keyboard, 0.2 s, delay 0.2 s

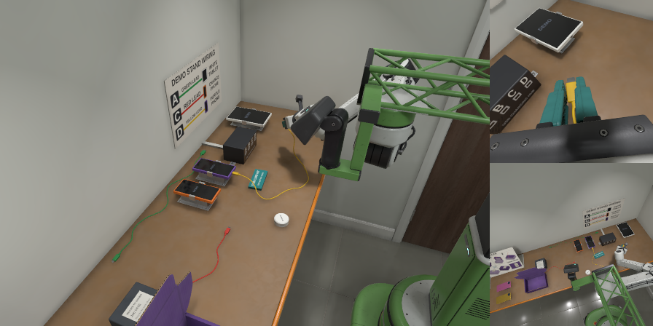R 182 766 1290, -28 58 76, 94 -1 35, 16. Base. Camera 1740, 0 61 79, 100 1 0

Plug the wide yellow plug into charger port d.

> a19 f13 w1 q8 x16
